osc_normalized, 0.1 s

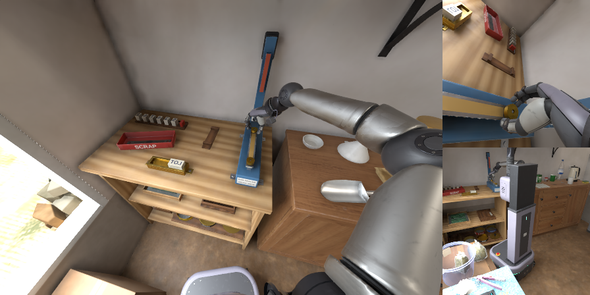R 590 -204 896, -2 -1 -100, 80 60 -2, 33, tips 13 16 104, 20 62 105, 5 62 105, -8 34 55. Base. Head -7 46. Camera 131 -12 1282, 69 -8 -72, -12 -99 0

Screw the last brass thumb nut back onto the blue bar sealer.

[-0.003, -0.002, 0.000, 0.005, 0.000, 0.271, 0.20, -0.002, 0.014, 0.000, 0.000, -0.013, 0.000, 0.000, -0.012, 0.000, 0.000, 0.000, 0.000, 0.000, 0.000, 0.000, 0.000, 0.000]
